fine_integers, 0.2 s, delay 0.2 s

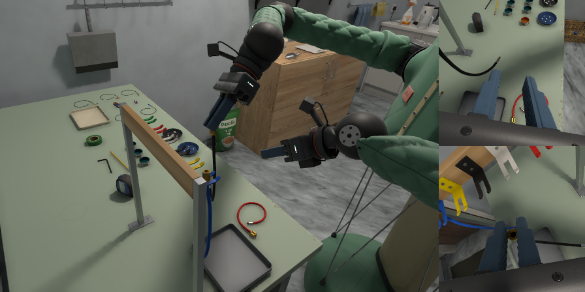R 748 393 384, 44 54 -72, 49 -81 -31, 13. L 606 361 307, 68 -44 -59, -65 -73 -20, 28. Camera 667 927 687, 9 -83 -55, -99 -15 5
74787,39336,38427,-24927,-5413,-7980,1256,60613,36096,30749,24493,-10765,13475,2756

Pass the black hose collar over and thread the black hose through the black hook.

75363,43527,39614,-25186,-9759,-9280,0,57940,37889,27285,25223,-8493,12562,2756
